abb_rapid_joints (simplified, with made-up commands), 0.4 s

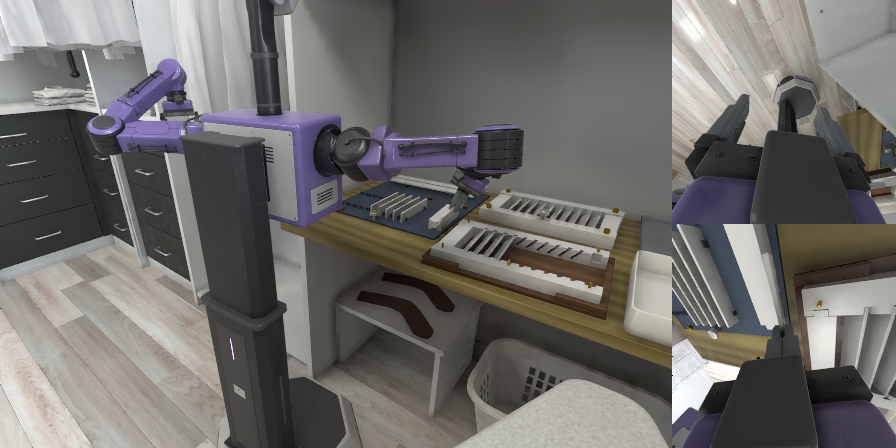R joints 139 80 30 105 -42 -80 41, 459 -365 100, 6 37 -93, -6 -93 -37, 5. L joints 89 141 122 125 -5 -154 104, 147 535 290, 0 0 -100, 77 -64 0, 94. Torso joints 805. Base. Camera -644 -688 528, 75 53 -40, 57 -82 -2
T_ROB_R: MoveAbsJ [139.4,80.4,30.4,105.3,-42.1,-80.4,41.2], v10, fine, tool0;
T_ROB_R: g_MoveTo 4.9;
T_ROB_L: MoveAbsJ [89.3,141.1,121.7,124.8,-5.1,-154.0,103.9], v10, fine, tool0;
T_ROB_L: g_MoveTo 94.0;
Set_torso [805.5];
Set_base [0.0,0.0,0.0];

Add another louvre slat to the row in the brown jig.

T_ROB_R: MoveAbsJ [144.4,98.1,33.5,92.1,-35.0,-103.7,32.0], v300, fine, tool0;
T_ROB_R: g_MoveTo 0.0;
T_ROB_L: MoveAbsJ [89.4,141.1,121.6,124.9,-5.2,-154.0,103.9], v10, fine, tool0;
